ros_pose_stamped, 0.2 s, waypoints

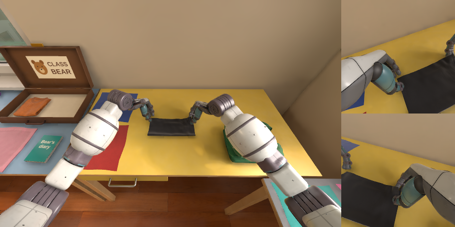R 744 -126 774, -8 35 -93, 99 -4 -10, 26, tips 21 34 154, 30 81 154, 6 82 155. L 763 123 775, -13 -34 -93, -99 10 11, 27, tips 22 -34 153, 30 -82 155, 6 -81 155. Base. Head 0 48. Camera 203 0 1423, 67 0 -74, 0 -100 0
right_pose: {position: {x: 0.7442, y: -0.1261, z: 0.7736}, orientation: {x: -0.714, y: -0.676, z: -0.091, w: 0.158}}
right_gripper: {position: 0.0264}
right_thumb: {thumb_x: 0.0213, thumb_y: 0.0345, thumb_z: 0.1535}
right_index: {index_x: 0.0297, index_y: 0.0810, index_z: 0.1544}
right_middle: {middle_x: 0.0061, middle_y: 0.0816, middle_z: 0.1549}
left_pose: {position: {x: 0.7628, y: 0.1231, z: 0.7750}, orientation: {x: 0.668, y: -0.722, z: 0.079, w: 0.166}}
left_gripper: {position: 0.0265}
left_thumb: {thumb_x: 0.0219, thumb_y: -0.0345, thumb_z: 0.1534}
left_index: {index_x: 0.0296, index_y: -0.0816, index_z: 0.1545}
left_middle: {middle_x: 0.0060, middle_y: -0.0812, middle_z: 0.1546}
base: {forward: 0.0000, left: 0.0000, turn_left: 0.000}
head: {pan: 0.002, tilt: 0.837}

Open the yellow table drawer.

right_pose: {position: {x: 0.7569, y: -0.1272, z: 0.7752}, orientation: {x: -0.710, y: -0.688, z: -0.085, w: 0.123}}
right_thumb: {thumb_x: 0.0211, thumb_y: 0.0342, thumb_z: 0.1539}
right_index: {index_x: 0.0297, index_y: 0.0817, index_z: 0.1549}
right_middle: {middle_x: 0.0062, middle_y: 0.0815, middle_z: 0.1549}
left_pose: {position: {x: 0.7746, y: 0.1240, z: 0.7766}, orientation: {x: 0.663, y: -0.733, z: 0.076, w: 0.130}}
left_gripper: {position: 0.0268}
left_thumb: {thumb_x: 0.0218, thumb_y: -0.0347, thumb_z: 0.1534}
left_index: {index_x: 0.0293, index_y: -0.0822, index_z: 0.1547}
left_middle: {middle_x: 0.0062, middle_y: -0.0814, middle_z: 0.1547}
base: {forward: 0.0000, left: 0.0001, turn_left: 0.000}
head: {pan: 0.004, tilt: 0.837}
